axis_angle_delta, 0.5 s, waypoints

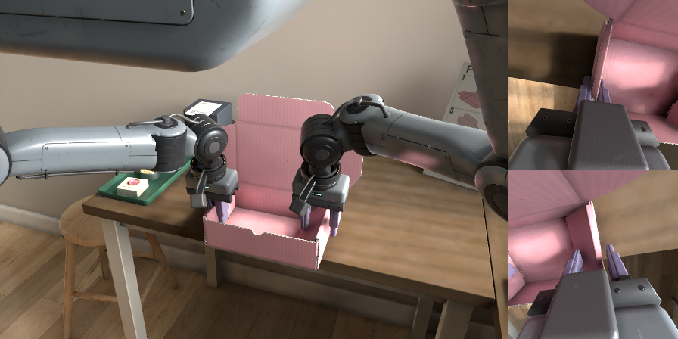R 378 -108 776, 23 1 -97, 0 -100 -1, 47. L 368 107 753, 23 1 -97, 0 -100 -1, 12. Base. Camera -336 -243 1289, 82 31 -48, 35 -94 -1

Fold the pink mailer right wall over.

right position: -0.1 -0.9 -2.5; rotation: -1.00 0.01 -0.03 3.2; gripper: 0.0
left position: -0.2 -0.1 -0.2; rotation: 0.58 0.31 -0.76 1.0; gripper: 0.0
base: 0.0 0.0 0.0
